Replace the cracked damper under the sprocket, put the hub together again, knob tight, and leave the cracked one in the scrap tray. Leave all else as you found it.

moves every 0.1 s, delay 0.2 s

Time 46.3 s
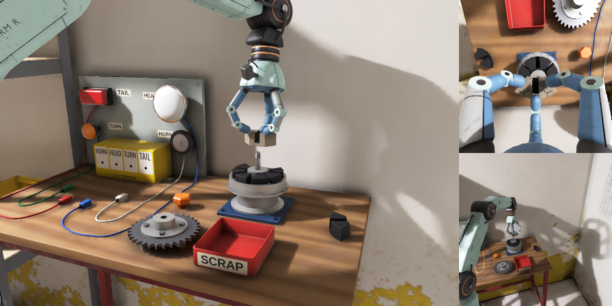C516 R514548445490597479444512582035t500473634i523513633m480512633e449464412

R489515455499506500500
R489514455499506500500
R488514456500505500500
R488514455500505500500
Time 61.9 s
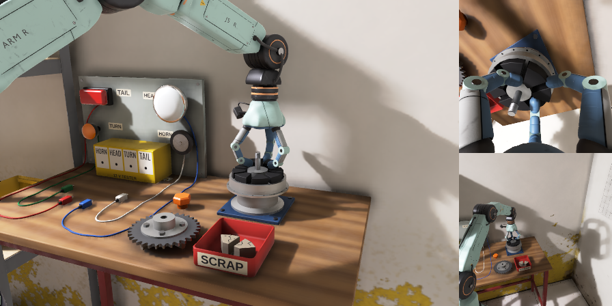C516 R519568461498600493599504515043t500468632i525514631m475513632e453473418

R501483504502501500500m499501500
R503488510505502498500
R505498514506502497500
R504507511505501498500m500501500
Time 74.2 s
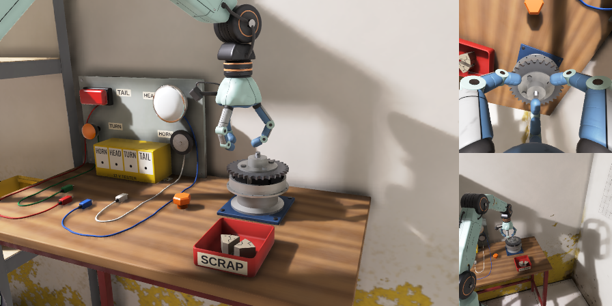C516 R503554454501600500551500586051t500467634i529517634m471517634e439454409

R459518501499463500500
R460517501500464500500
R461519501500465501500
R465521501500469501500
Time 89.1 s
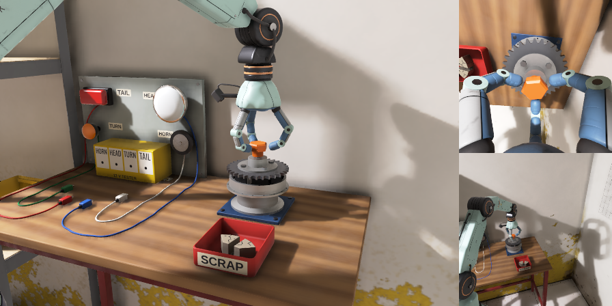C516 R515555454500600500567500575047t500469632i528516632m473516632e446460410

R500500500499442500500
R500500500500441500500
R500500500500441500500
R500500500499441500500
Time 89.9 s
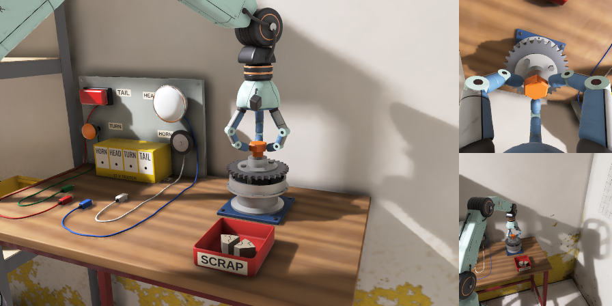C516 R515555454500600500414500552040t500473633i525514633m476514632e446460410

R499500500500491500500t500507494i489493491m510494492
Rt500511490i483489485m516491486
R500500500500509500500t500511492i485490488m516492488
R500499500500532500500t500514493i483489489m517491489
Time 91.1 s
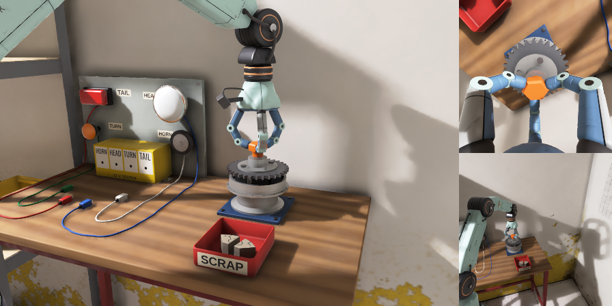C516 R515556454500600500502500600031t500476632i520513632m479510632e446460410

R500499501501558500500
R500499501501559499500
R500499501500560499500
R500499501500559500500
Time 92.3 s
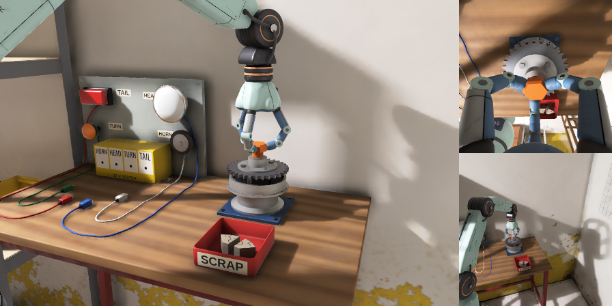C516 R515556454499600501547501412031t500477632i520513632m479511632e446460410

R500499501500559500500
R500499501500559499500
R500499501500549499500
R500499501500527500500
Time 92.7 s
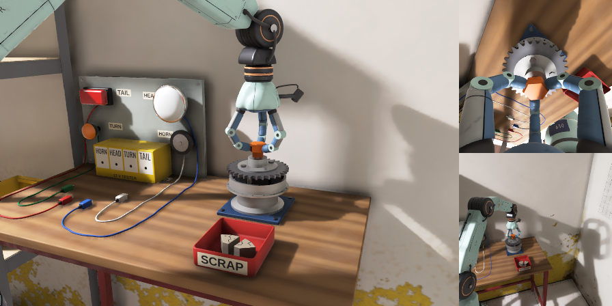C516 R515556454500600500453500412031t500477632i520513632m479511632e446460410

R500499501500508500500t500519487i479481480m526490481
hold
hold
Rt500512493i486489490m517493490
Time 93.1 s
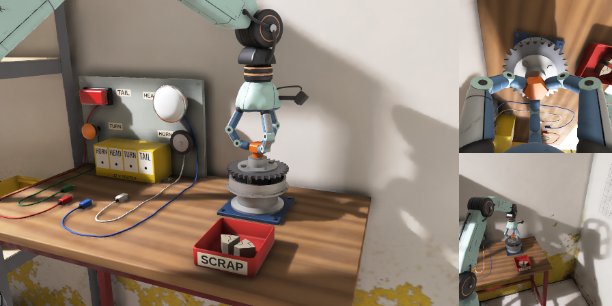C516 R515556454500600501433500426031t500477632i520513632m479511632e446460410

Rt500502499i497497499m503499499
Rt500498500i501501500m499501500
Rt500496500i503502500m497502500
Rt500492501i505503500m494503500
R500500500500500500500t500493500i506502499m494504500
Rt500496500m496503500
Ri502500499
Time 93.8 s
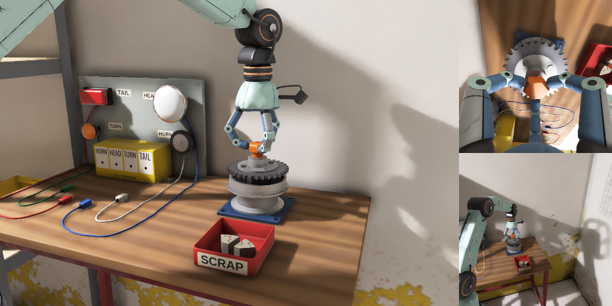C516 R515556454500600500433500426039t500473633i523515633m476513632e446460410

Ri500499500
R500501500m501500500
R500501500500491500500
R500500500500468500500
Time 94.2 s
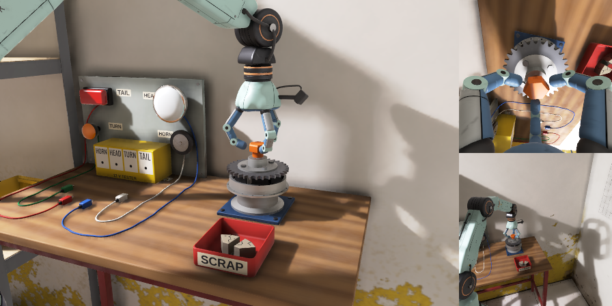C516 R515556454500600501433500426047t500469633i527516632m473516632e446460410

R500500500500450500500
R500500500500443500500
R500500500500441500500
R500500500499441500500
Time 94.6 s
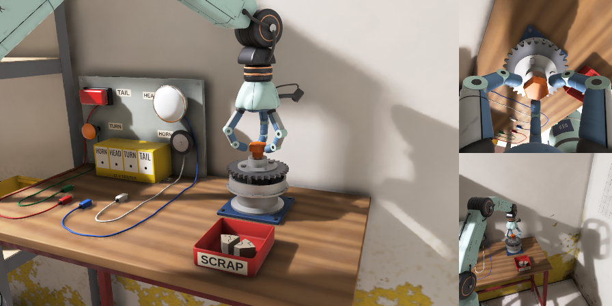C516 R515556454500600501479501402046t500469633i527516632m473516632e446460410

R500500500499441500500
R500500500500441500500
R500500500500441500500
R500500500500442500500
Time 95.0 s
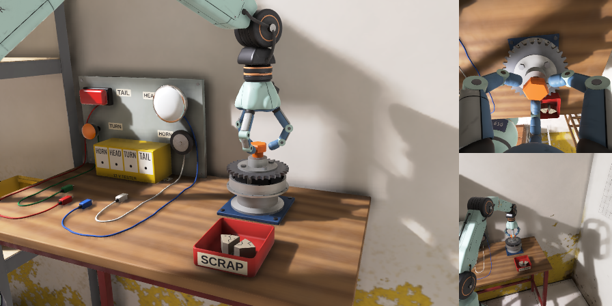C516 R515556454500600500570500429046t500469633i527516632m473516632e446460410

R500500500500441501500
R500500500500441501500
R500500500500441500500
R500499500500441500500
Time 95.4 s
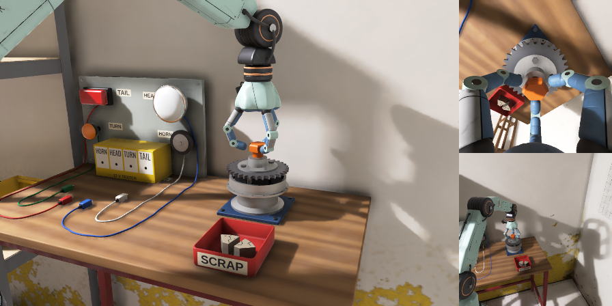C516 R515556454500600501600500497046t500469633i527516632m473516632e446460410

R500499500499442500500
R501500500499442500500
R500501500500441500500
R500500500500441500500
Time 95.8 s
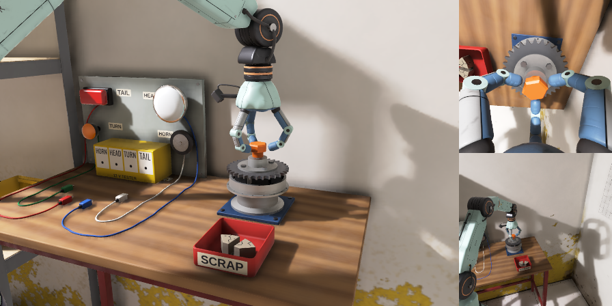C516 R515556454500600500567500575046t500469633i527516632m473516632e446460410

R500499500500441500500
R500500500500441500500
R500500500500442500500
R500500500500441500500
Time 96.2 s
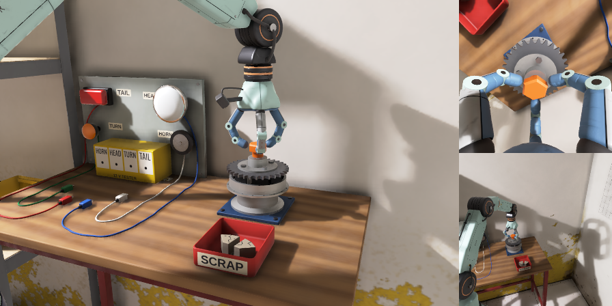C516 R515556454500600501485499599046t500469633i527516632m473516632e446460410

R500500500499441500500t500508500i492495500m508495500
R500500500499441500500t500511500i490494500m510494500
R500500500500451500500i490494500m510494500
R500500500500472500500t500501499i497498498m501499499
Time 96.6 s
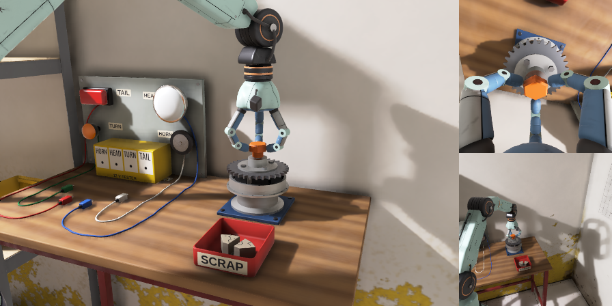C516 R515556454500600500415500552040t500472633i524514633m476514633e446460410

Rt500508494i488492490m511494491
Rt500515489i480487482m520490483
R500500500500510500500t500516490
R500499500501532500500t500512493i484489488m517492489
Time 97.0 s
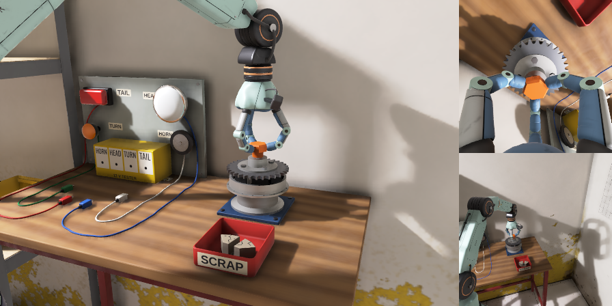C516 R515556454500600500402500519033t500475632i521513632m479511632e446460410

R500499501501550500500
R500499501500558500500t500513492i484488487m518492488
R500499501500558500500t500515491i481486485m520491485
R500499500500558500500t500517489i479485482m522490483
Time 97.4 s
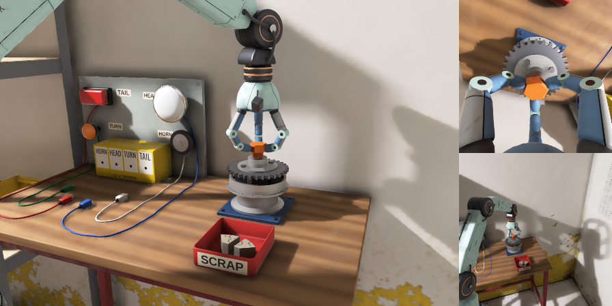C516 R515556454500600500432500574033t500475632i521513632m479511632e446460410

R500499500500559500500t500518488i478485481m523489481
R500499501500559500500
R500499501501559500500m524490482
R500499501501559500500i480484482
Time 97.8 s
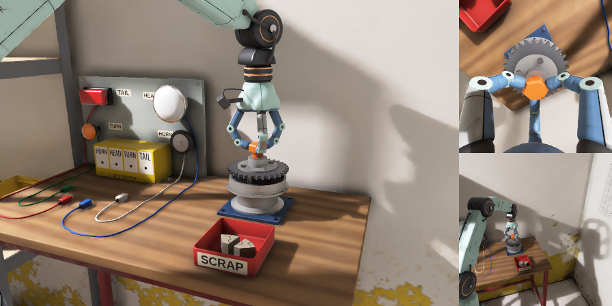C516 R515556454500600500513500599032t500476632i520514632m478510632e446460410

R500499501500559500500
R500499501500558500500
R500499501501559499500
R500499501501559499500
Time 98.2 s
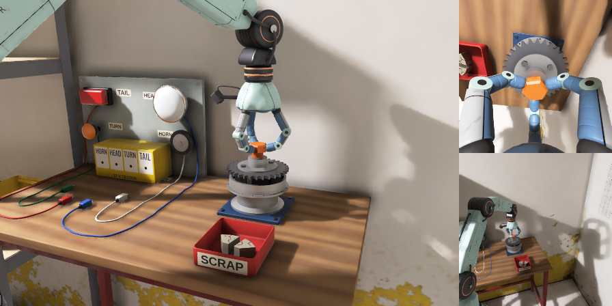C516 R515556454499600500584501554032t500476632i519514632m478510632e447460410

R500499501500559500500i481483482m525491482
R500499501500559500500
R500499501500559499500
R500499501501558499500
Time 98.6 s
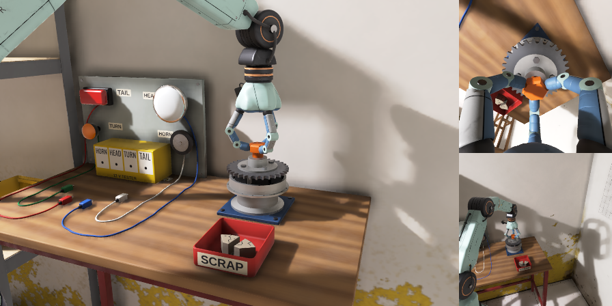C516 R515556454499600500598501480032t500476632i520514632m478510632e447460410

R500499501501558499500t500517489i481482482m526492482
R500499501500558499500
R500499501500560500500
R500499501500559500500
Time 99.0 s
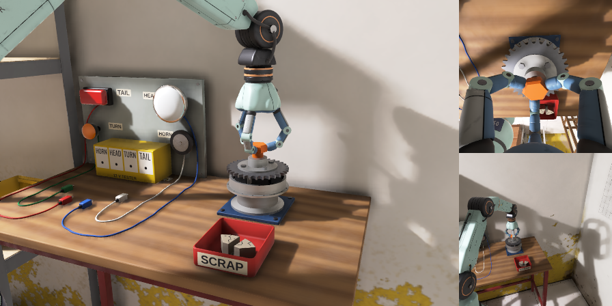C516 R515556453500600501548501412032t500476632i520514632m479511632e446460410

R500499501500559500500
R500499501500558499500
R500499501500550499500i480481481
R500499501500528500500
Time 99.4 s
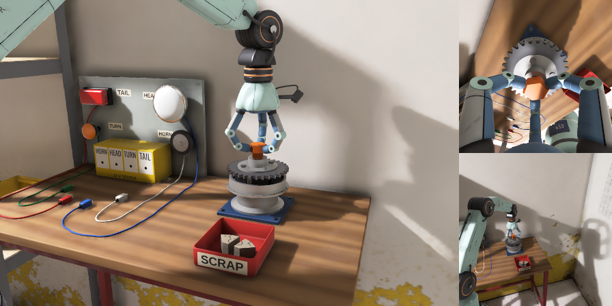C516 R515556454499600500463500407032t500476632i521514632m479512632e447460410

hold
hold
Rt500515491i481484484m520491485
Rt500506497i491492495m510496495
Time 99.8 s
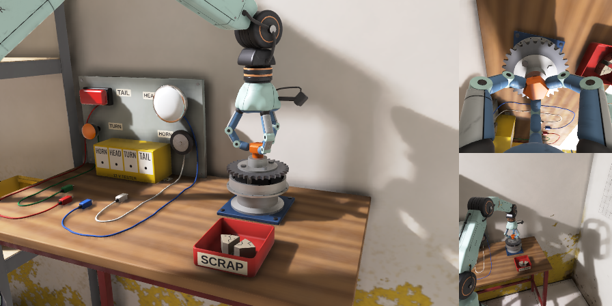C516 R515556454500600500433500426033t500476632i522513632m480512632e446460410

Rt500499500i500500501m499500500
Rt500497500i502501500m498501500
Rt500495500i504502500m496502500
Rt500493500i505502499m495503500
Rt500495500i505502499m495503500
Rt500498500i502501500m497502500
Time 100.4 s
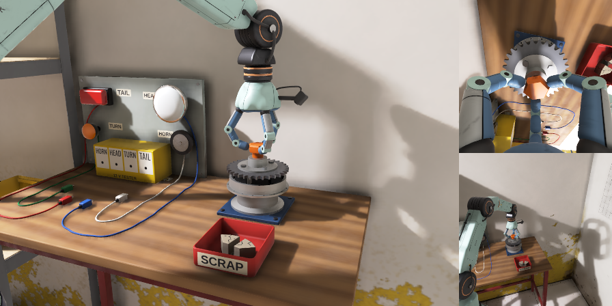C516 R515556454500600500433500426039t500472632i524515633m477513632e446460410

hold
hold
R500500500500499500500
R500500500500481500500
R500500500500457500500
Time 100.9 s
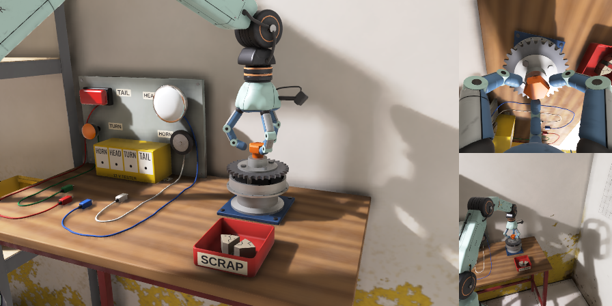C516 R515556454500600500433500425046t500469632i527516633m473516632e446460410

R500500500500444500500
R500500500500442500500
R500500500500442500500
R500500500500441500500
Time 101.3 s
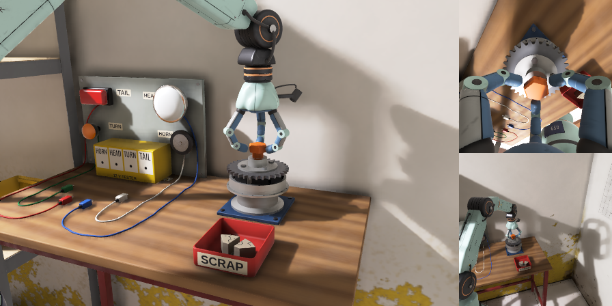C516 R515556454500600500490500401046t500469632i527516633m473516632e446460410

R500500500500441500500
R500500500500441500500
R500500500499441500500
R500500499499441500500
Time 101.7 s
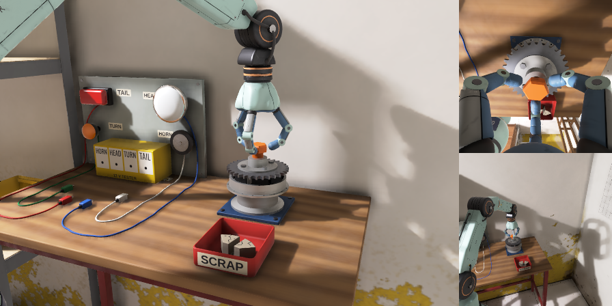C516 R515556454500600501570500428046t500469632i527516633m473516632e446460410

R500500500500442500500
R501500500500442501500
R500500500500441501500
R500500500500442500500
